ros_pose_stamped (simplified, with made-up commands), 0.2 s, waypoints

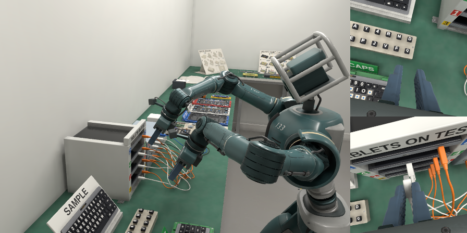R 592 28 1042, 49 -1 -87, 1 -100 1, 11. L 465 222 1010, 50 1 -87, 1 -100 0, 20. Base. Camera 279 1192 1544, 18 -93 -31, -98 -20 4
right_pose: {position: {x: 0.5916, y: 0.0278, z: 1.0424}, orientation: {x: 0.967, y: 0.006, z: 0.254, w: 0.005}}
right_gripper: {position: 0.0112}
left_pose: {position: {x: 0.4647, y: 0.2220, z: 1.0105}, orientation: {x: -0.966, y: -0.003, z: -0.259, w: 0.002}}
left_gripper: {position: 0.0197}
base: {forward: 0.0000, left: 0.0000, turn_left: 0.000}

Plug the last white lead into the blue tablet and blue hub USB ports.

right_pose: {position: {x: 0.6120, y: 0.0255, z: 1.0399}, orientation: {x: 0.966, y: 0.005, z: 0.258, w: 0.001}}
right_gripper: {position: 0.0000}
left_pose: {position: {x: 0.4649, y: 0.2199, z: 1.0074}, orientation: {x: -0.966, y: 0.000, z: -0.259, w: 0.001}}
